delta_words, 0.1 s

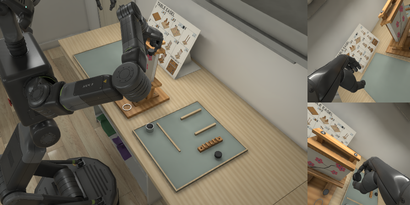R -13 684 1010, -3 100 -1, 87 3 50, 15, tips 16 26 124, 16 67 125, 7 45 63, -10 43 56, -22 42 51. L -257 696 1433, 0 100 0, -100 0 -3, 37, tips 15 -21 124, 21 -73 125, 4 -73 125, -12 -73 122, -27 -75 109. Base. Camera 1887, 0 70 71, 100 0 0

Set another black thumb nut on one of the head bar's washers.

R left 13 up 32 away 52 ccw 13 tipleft 3 close 15t501513497i501488497m500500500r500500500l500500500 L right 0 open 1t500500500i500501500m500500500r500500500l500500500 B500500500
